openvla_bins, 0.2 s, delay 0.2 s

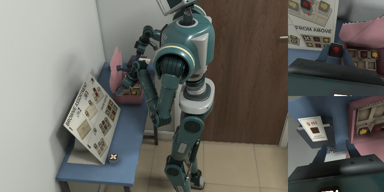R -45 -242 2148, -33 70 63, -13 63 -77, 60. L -136 -36 1874, -55 57 61, 25 -58 77, 42. Base. Camera 1273, -6 -78 -62

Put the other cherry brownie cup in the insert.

128 128 128 128 128 128 139 134 103 155 130 137 135 90 128 128 128
